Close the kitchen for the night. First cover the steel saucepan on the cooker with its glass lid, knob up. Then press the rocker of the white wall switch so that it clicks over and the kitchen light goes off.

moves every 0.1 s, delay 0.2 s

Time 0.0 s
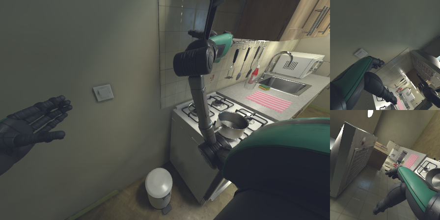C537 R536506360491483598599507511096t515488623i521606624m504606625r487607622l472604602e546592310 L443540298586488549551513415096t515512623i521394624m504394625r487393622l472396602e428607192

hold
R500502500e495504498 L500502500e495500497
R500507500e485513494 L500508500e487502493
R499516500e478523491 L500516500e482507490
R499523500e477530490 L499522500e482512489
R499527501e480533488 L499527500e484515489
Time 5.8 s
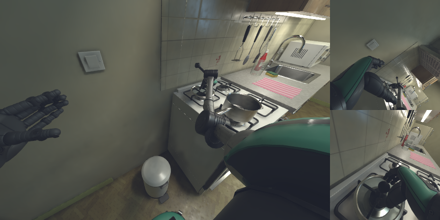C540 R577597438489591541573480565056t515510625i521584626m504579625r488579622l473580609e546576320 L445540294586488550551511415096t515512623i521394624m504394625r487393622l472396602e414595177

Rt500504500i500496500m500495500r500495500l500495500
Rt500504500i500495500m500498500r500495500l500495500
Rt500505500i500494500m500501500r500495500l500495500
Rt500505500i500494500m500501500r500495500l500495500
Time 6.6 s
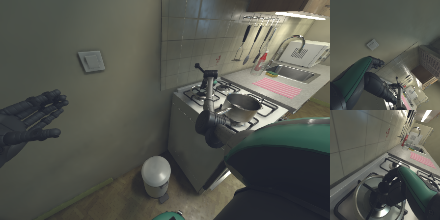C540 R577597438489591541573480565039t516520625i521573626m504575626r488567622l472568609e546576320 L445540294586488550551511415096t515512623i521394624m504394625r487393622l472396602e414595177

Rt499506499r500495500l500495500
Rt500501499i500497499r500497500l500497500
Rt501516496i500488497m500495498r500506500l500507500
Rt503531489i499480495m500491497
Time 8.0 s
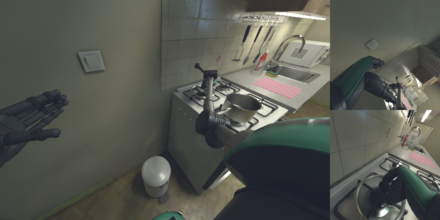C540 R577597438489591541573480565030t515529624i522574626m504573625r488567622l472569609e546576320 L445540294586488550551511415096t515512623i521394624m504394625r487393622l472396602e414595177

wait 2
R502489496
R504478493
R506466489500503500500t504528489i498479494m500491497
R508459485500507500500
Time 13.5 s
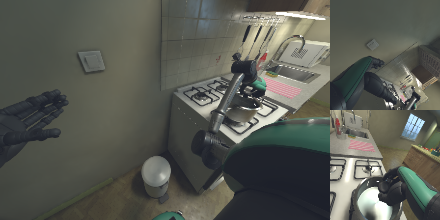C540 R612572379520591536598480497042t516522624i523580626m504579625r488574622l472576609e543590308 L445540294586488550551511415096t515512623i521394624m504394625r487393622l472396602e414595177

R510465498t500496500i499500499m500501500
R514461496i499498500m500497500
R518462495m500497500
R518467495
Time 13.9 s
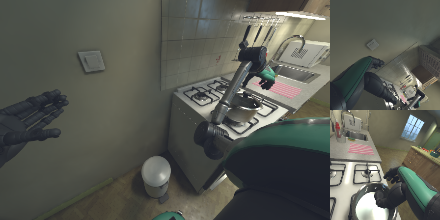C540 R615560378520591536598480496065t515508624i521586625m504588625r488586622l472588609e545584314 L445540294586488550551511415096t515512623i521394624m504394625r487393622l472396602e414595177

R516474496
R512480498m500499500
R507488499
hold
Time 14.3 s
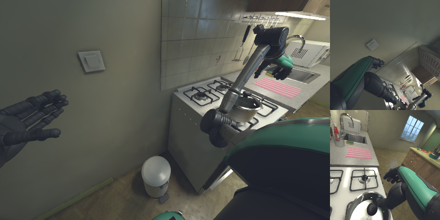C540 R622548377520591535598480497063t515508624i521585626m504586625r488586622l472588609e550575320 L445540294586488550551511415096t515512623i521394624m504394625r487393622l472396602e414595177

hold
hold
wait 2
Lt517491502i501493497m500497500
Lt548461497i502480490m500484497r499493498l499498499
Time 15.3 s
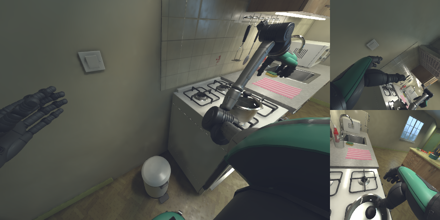C540 R623546377520591536598480497062t515508624i521585626m504585625r488586622l472588609e552573321 L445540294586488550551511415077t572463614i524371611m504371620r486379616l470392600e414595177

Lt484479487m501494494r499494495l496495494
Lt491494498i501501501m500507506r500502502l498498497
Lt494505509i502510509m500553522r501526516l500508506
Lt488513515i503517513m500600500r504579512l506543515
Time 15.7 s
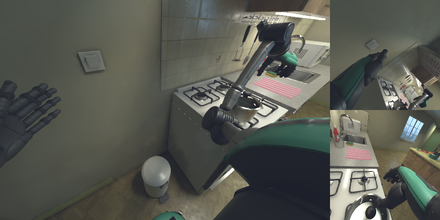C540 R623546377520591536598480497062t515508624i521585626m504585625r488586622l472588609e552573321 L445540294586488550551511415030t561400576i527360601m505349604r483359602l461381590e414595177

Lt480519516i502521514m501596457r507599472l514575492
Lt478516509i501518510m502555443r506570444l515569461
Lt485510504r503526449l516533449
Lt494504500i499507503
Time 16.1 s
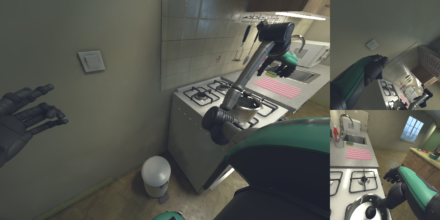C540 R623546377520591536598480497062t515508624i521585626m504585625r488586622l472588609e552573321 L445540294586488550551511415000t543414593i529380617m506457591r489454599l465449598e414595177

Lt499503501m500500493r500500494l499500489
L500500502m500499495r500499495l500499497
L499499512497497498500t500502501
L497498525495494496500t500501500e504511530
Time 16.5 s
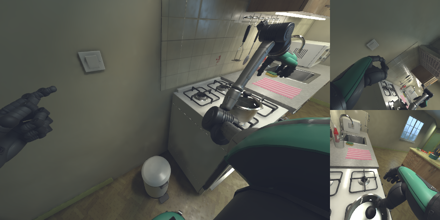C540 R623546377520591536598480497062t515508624i521585626m504585625r488586622l472588609e552573321 L445540294586488550551511415000t533421594i529390621m505460566r490463562l477463555e414595177

L495498538492491494500e513519548
L495498546490489493500e521521560
L496497548488487492500e525517564
L497496546488486492500e527511564
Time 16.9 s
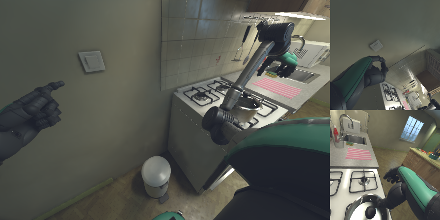C540 R623546377520591536598480496062t515508624i521585626m504585625r488586622l472588609e552573322 L444539306581487558558501419000t533422594i528390621m505460564r490463558l478462554e415599188

L499496542487485492500e523503559
R500499499 L501496537487486492500e511494550
L502495528489488493500e499488538
L503495521492491495500e473478524
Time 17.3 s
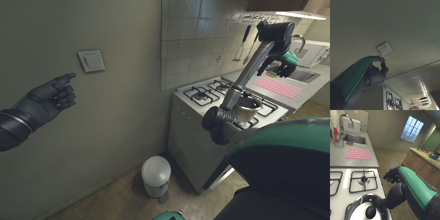C540 R623546376520591535598480497062t515508624i521585626m504585625r488586622l472588609e552573321 L443538324567490573571481432000t533422594i528390621m505460564r490463558l478462554e425604213

L507494517493493496500e437455513
L503495517493492495500e418429510
L498496522491489493500e443432521
L497496528488487491500e483453537
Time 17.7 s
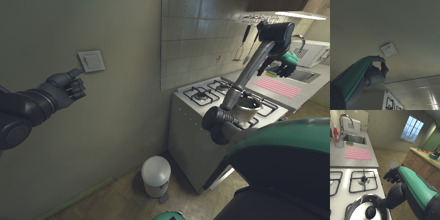C540 R623546376520591536598480497062t515508624i521585626m504585625r488586622l472588609e552573321 L445536334557494582577469444000t533422594i528390621m505460564r490463558l478462554e414594225

L503494533487487491500e510470547
L505494535487487492500e516469547
L504494536487487492500e514461543
L500493536487487491500e514455539
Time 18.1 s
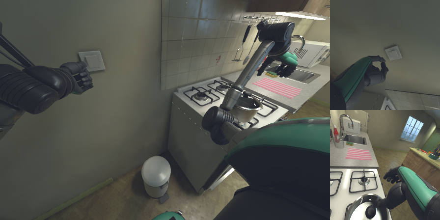C540 R623545376520591536598480497062t515508624i521585626m504585625r488586622l472588609e552573321 L444534346541502591581452465000t533422594i528390621m505460564r490463558l478462554e402573237

L498494537487487491500e516452535
L497495537488487492500e519452531
L496496534489488493500e520454525
L494496529491490494500e519459519
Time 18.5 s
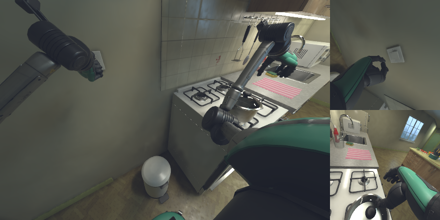C540 R623546376520591536598480496062t515508624i521585626m504585625r488586622l472588609e552573321 L444532362524514596578439489000t533422594i528390621m505460564r490463558l478462554e408556254

L492497523494494495500e514468512
L492499517496497497500e509479506
L494500509e504489503
hold
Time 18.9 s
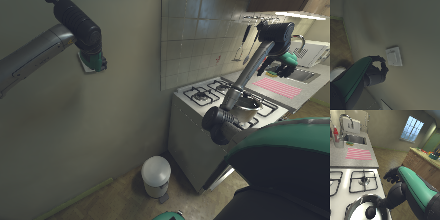C540 R623546376520591536598480496062t515508624i521585626m504585625r488586622l472588609e552573321 L440532373513523596574433506000t533422594i528390621m505460564r490463558l478462554e415540262

L500500499
hold
L499498501
L495496506e502491501
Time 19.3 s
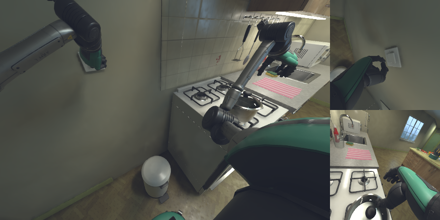C540 R623545376520591535598480497062t515508624i521585626m504585625r488586622l472588609e552573321 L440531374513524596574433507000t533422594i528390621m505460564r490463558l478462554e416537262

L491493511e503483501
L490494513e503481500
L490496513e506485503
L492498512e507492503
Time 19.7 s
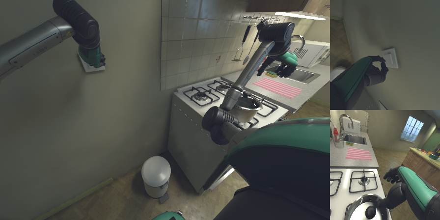C540 R623546376520591536598480497062t515508624i521585626m504585625r488586622l472588609e552573321 L437530377513524596574433507000t533422594i528390621m505460564r490463558l478462554e417534262

L493499510e506497502
L495499507e505498502
L497499505
Li501500500
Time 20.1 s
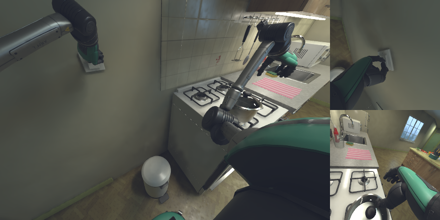C540 R623546376520591536598480497062t515508624i521585626m504585625r488586622l472588609e552573321 L434529382513525596574433507000t533422594i528390621m505460564r490463558l478462554e419529263

L499501502
Li502501501
hold
L501501499i503501501
L506501489i503501500
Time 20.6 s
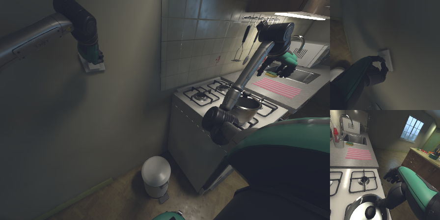C540 R623546377520591536598480496062t515508624i521585626m504585625r488586622l472588609e552573322 L433529383512525596574433508000t533422594i527390621m505460564r490463558l478462554e420529264

L511501477
L516503464i499500500
L517506457
L515510454500500500500i499500500
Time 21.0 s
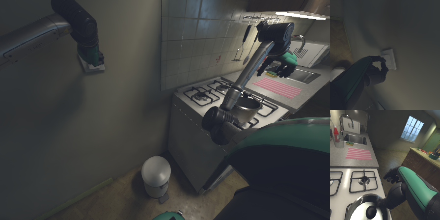C540 R623546377520591535598480497062t515508624i521585626m504585625r488586622l472588609e552573321 L436529377513524596574433507000t533422594i530391622m505460564r490463558l478462554e417530262

L512511457
L509511464
L506509473
L503505486
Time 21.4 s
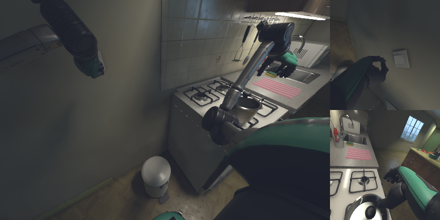C540 R623546376520591536598480497062t515508624i521585626m504585625r488586622l472588609e552573322 L442534359513524596574433507000t533422594i529391622m505460564r490463558l478462554e406534255

L502502495
hold
hold
Lt500500501
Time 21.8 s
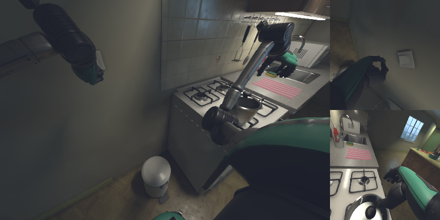C540 R623546377520591536598480497062t515508624i521585626m504585625r488586622l472588609e552573321 L444536354513524596573432507000t533422594i529391622m505460564r490463558l478462554e403535252

Lt499509511i498500500m500501506r500501502
Lt495537528i495502502m500497531r500503517l501504508
Lt490565530i493503502m499474553r498484552l501501532
Lt487575517i494504502m499441551r497446560l497473551
Lt487552503m499445529r497430542l492435539
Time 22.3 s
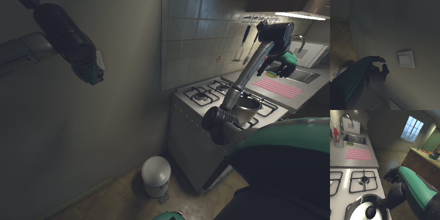C540 R623546377520591536598480497062t515508624i521585626m504585625r488586622l472588609e552573321 L444536354513524596573432507000t532433607i527390622m505462574r490465563l478464556e403535252

Lt491530496r499446512l494439517
Lt495513497m500482500l498460496
Lm500489500r500492498
Ll500494497
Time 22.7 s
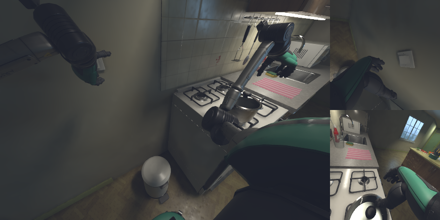C540 R623546377520591535598480497062t515508624i521585626m504585625r488586622l472588609e552573321 L444536354513524596573432507091t517506625i521394624m504404626r487401624l472411608e403535252

Ll500496498
hold
hold
hold
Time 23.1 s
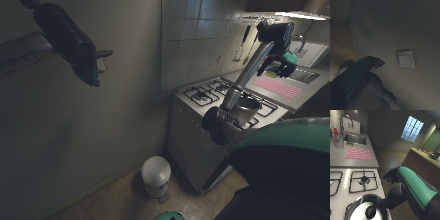C540 R623546377520591536598480497062t515508624i521585626m504585625r488586622l472588609e552573321 L444536354513524596573432507096t515512623i521394624m504394626r487394622l472397603e403535252

hold
hold
hold
hold
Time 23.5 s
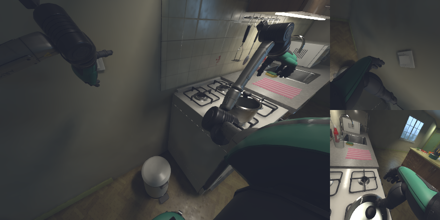C540 R623546377520591536598480497062t515508624i521585626m504585625r488586622l472588609e552573321 L444536354513524596573432507096t515512623i521394624m504394626r487394622l472395602e403535252

hold
hold
hold
hold
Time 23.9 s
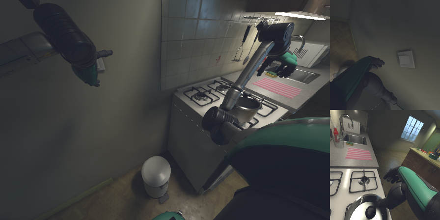C540 R623546377520591536598480497062t515508624i521585626m504585625r488586622l472588609e552573321 L444536354513524596573432507096t515512623i521394624m504394626r487394622l472395602e403535252

done
